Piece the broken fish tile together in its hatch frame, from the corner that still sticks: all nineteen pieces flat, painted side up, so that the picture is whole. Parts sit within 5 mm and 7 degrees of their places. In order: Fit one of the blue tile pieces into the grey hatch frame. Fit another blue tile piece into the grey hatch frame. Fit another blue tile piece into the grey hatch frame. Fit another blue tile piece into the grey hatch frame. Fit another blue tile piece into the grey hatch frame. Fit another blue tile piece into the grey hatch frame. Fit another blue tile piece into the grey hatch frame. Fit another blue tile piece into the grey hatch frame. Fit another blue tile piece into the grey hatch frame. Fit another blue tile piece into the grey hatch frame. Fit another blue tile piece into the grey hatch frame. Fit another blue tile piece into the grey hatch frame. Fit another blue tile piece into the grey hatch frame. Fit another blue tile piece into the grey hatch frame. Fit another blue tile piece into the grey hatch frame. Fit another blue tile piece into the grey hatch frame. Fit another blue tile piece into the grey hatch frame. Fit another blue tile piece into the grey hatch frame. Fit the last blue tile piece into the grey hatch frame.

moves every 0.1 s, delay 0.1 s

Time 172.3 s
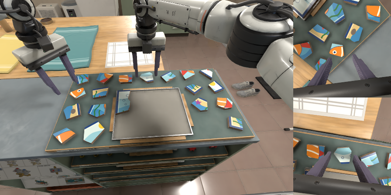C550 R499599364500600500600500509072e548528307 L424593340500600500445500417067e389512275 E495550

R500509500
R500507500
R500504500
R500502500500500500484
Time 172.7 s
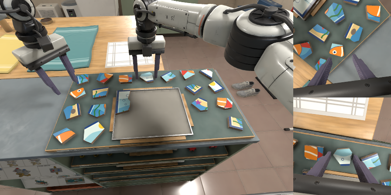C550 R499602364500600500600500509072e548530307 L424593340500600500445500417067e389512275 E495550

hold
hold
hold
hold
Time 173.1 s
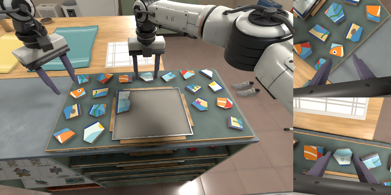C550 R499603364500600500600500509062e548530307 L424593340500600500445500417067e389512275 E495550

hold
R500498500
R500490500
R499482500500499500500
R499481496500489500500
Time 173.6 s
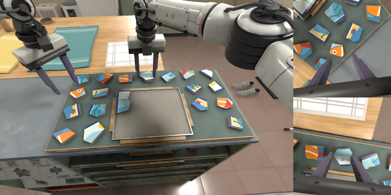C550 R499600364500600500600500509059e548529307 L424593340500600500445500417067e389512275 E495550

R498486492500477499500
R497492488501466499500
R495498485501457499500
R496500484500453499500
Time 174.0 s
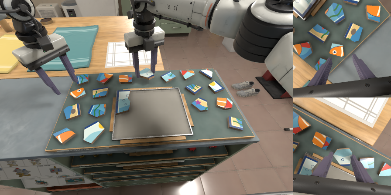C550 R498595360501600501588499547059e551525307 L424593340500600500445500417067e389512275 E495550

R496500484500453499500
R496499484501453499500e512494500
R495499483500453500500
R495500483500453500500
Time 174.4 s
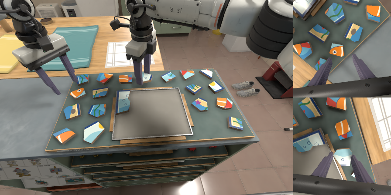C550 R496595353501600504535496594059e556524307 L424593340500600500445500417067e389512275 E495550

R495501483500453500500
R496500483501453500500
R496500484501453500500
R496500484500453501500
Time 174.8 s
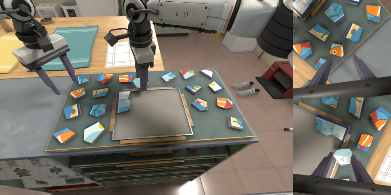C550 R494595346498600505464495593059e561523307 L424593340500600500445500417067e389512275 E495550

R496500484500453501500 L501500500
R496502484500452501500 L507503501
R495504484500454501500 L514506502
R496505486500462500500 L517512502
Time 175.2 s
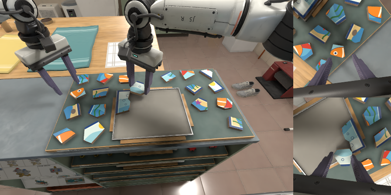C550 R492595339494600503412493546059e565525307 L426594340500600500445500417067e390512275 E495550

R497505490500472500500 L516515502
R498502495500484500500 L510510501
L503503501
R500500499
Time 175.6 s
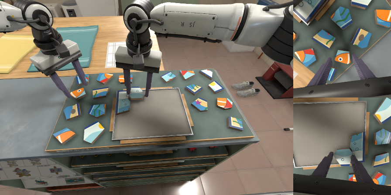C550 R491597335493600501401493512059e566527307 L431599341500600500445500417067e393514279 E495550

hold
R500501500 L500501500
R500507500 L500504500
R499513500e500504500 L500508499
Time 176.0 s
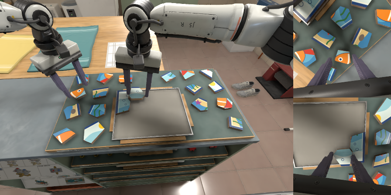C550 R491597335493600501401493513059e566527307 L431599341500600500445500417067e393514279 E495550

R497511500e498502500 L500509499
R496504501 L500507500
R496500501 L500504500
R499500500500500500507 L501502500500500500484
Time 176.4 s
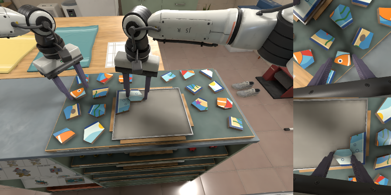C550 R490601335493600501401493513059e565528308 L431602341500600500445500417067e393516279 E495550

R500500500
L500500500
R500500500
hold
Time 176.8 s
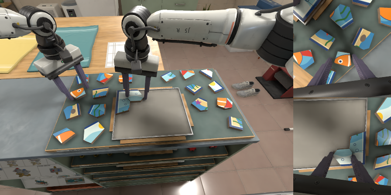C550 R490601335493600501401493513066e564528308 L431603341500600500445500417067e393516279 E495550

hold
hold
hold
R500499500 L500498500
R500494500 L500490500e501492498
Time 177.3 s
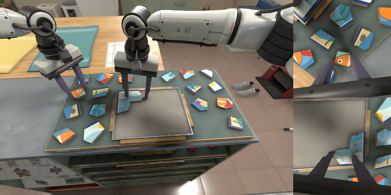C550 R490601335493600501401493513066e564528308 L431603341500600500445500417053e393516279 E495550

R502488501500500500506 L502482500501498500500
R512485505500501499500 L509481497501489500500
R524487511500502499500 L518485494501478500500
R537492518500503499500 L528492492501466500500
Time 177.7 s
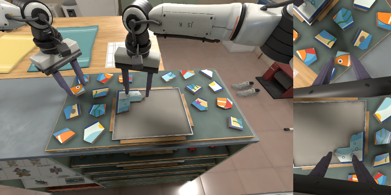C550 R492597336494600501401494513069e566526307 L433597340500600501451501413053e393512278 E495550

R547497522500504499500 L535497489501457499500e515486505
R550500523500504499500 L538500488501453499500e519484506
R550501523500504498500 L538500488502452500500
R550501524499504498500 L538500488502452500500
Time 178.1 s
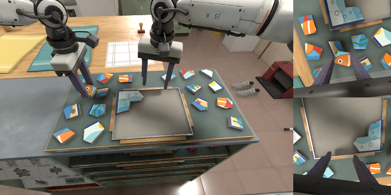C550 R510594345495600501402495518072e578526305 L447595336500600502509502400053e399506280 E495550

R550500523499504498500 L538500488501452500500
R550500523500504498500 L538500488501452500500e534484508
R550500523500504498500 L538500488501452501500e538483507
R550500523500505499500 L538499488501452501500e539486506
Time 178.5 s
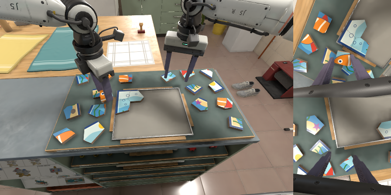C550 R533595355497600500403497524072e588527302 L464595330497600503573505431053e412499284 E495550

R550501524500505499500 L538500489501452501500e539489504
R550504524500504498500 L537502489501452501500e540492503
R548507523500504498500 L536504488500453501500e539494502
R540509519 L530504490500461500500
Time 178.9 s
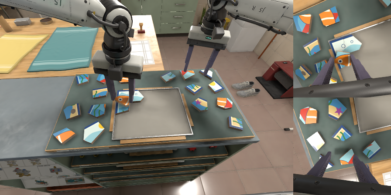C550 R555595365499600499405499531072e593528300 L480595325493600500600507497053e430494286 E495550

R530508514501502499500 L523504493500471500500
R516505507 L512503497500484499500
L504501499
R500500501
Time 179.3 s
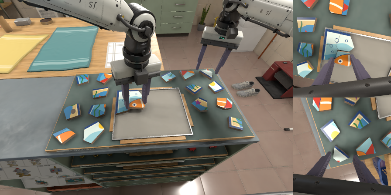C550 R568599371500600500406500534072e593530300 L490597322493600497591508541053e441494286 E495550

hold
hold
R500504500500501500500 L500502499
R499508500 L500504498
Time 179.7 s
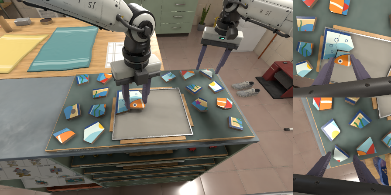C550 R568599372500600500406500534072e593530301 L490597322494600497591507541053e440494286 E495550

R500509500 L500508499
R500507500 L500511500e500507504
R500505500 L499508502e497509505
L498503503e494508504
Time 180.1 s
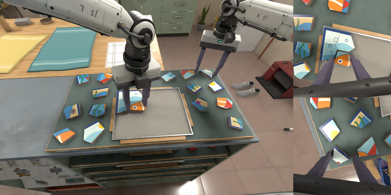C550 R568602372500600500406500535072e593531301 L490601322494600496591507541053e441495287 E495550

L498501503e496505503
R500500500500500500484 L499501501501500501507e499502501
R500500500
L500500499500500500500
